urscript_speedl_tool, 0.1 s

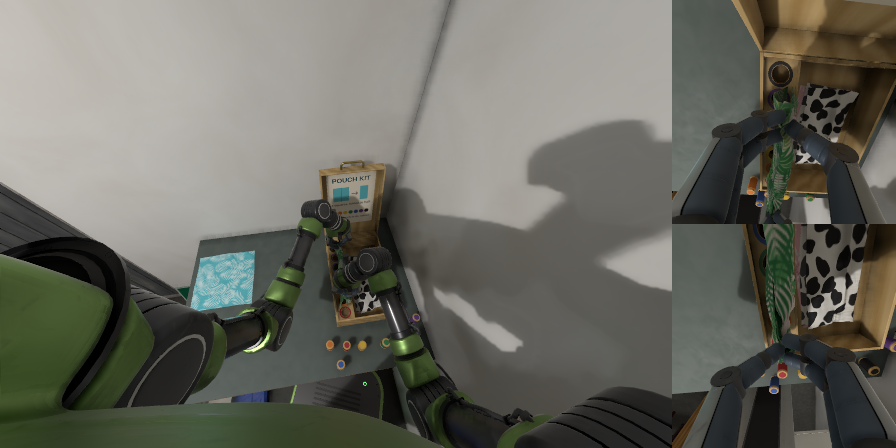R 35 794 271, 1 100 0, 99 -1 14, 0, tips 0 -8 145, 12 6 145, -12 6 145. L 9 794 462, 0 100 0, 99 0 14, 0, tips 0 9 145, 12 -6 145, -12 -6 145. Base. Camera 976, 0 82 58, 100 0 0

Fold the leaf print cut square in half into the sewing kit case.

speedl(in_tool([0.003, -0.101, -0.010, 0.03, 0.00, 0.00]), a=5) # right
rq_move(255) # right
set_thumb([0.000, 0.000, 0.000]) # right
set_index([0.000, 0.000, 0.000]) # right
set_middle([0.000, 0.000, 0.000]) # right
speedl(in_tool([0.000, -0.100, -0.009, 0.00, 0.00, 0.00]), a=5) # left
rq_move(255) # left
set_thumb([0.000, 0.000, 0.000]) # left
set_index([0.000, 0.000, 0.000]) # left
set_middle([0.000, 0.000, 0.000]) # left
set_base([0.000, 0.000, 0.00])
